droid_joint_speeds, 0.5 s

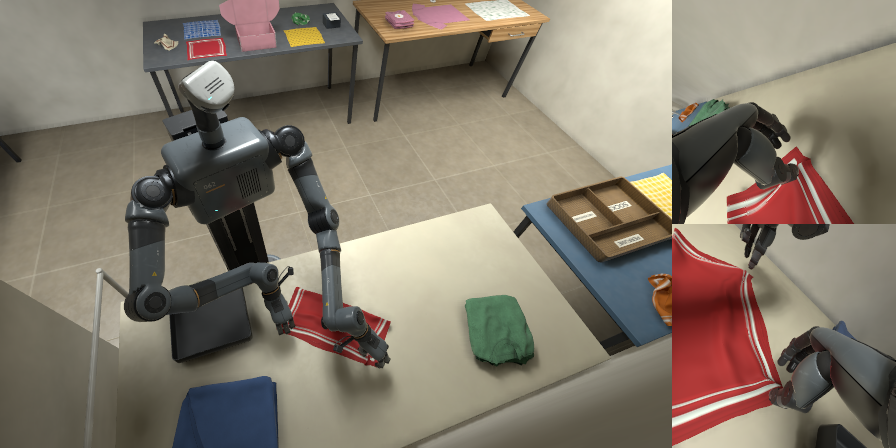R joints 59 40 -107 114 13 -78 122, 438 -35 57, 0 0 -100, 99 -15 0, 36, tips 17 21 124, 26 73 125, 6 73 124, -15 73 121. L joints 43 10 -39 47 0 -60 71, 719 141 57, 1 0 -100, -90 -44 0, 35, tips 17 -21 123, 26 -73 125, 6 -73 124, -13 -40 67. Torso joints 768. Base. Camera 869 -169 1252, -46 36 -81, 57 82 4

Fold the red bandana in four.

[0.05, 0.04, 0.06, 0.13, 0.07, -0.09, -0.03, 0.63, 0.000, 0.000, 0.000, 0.000, 0.000, 0.000, 0.000, 0.000, 0.000, 0.000, 0.000, 0.000, -0.08, 0.07, 0.06, 0.28, -0.01, -0.17, -0.07, 0.63, 0.000, 0.000, 0.000, 0.000, 0.000, 0.000, 0.000, 0.000, 0.000, 0.000, 0.000, 0.000, 0.002, 0.000, 0.000, 0.000]
